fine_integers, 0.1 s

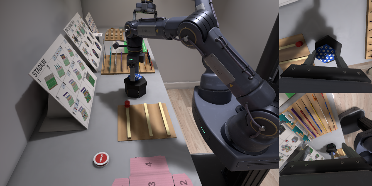R 385 -541 255, 15 40 -91, -94 34 0, 110. L 453 -209 109, 0 0 -100, -30 -95 0, 62. Base. Camera 491 612 567, -6 -82 -57, -100 7 1
38519,-54129,25526,-15891,22557,3495,10976,45342,-20859,10940,-31037,4793,21,6181,0,0,0

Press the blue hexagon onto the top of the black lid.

38535,-54103,25531,-15891,22555,3501,10976,45156,-21892,10827,-31149,4154,-10,5915,8,-13,-2
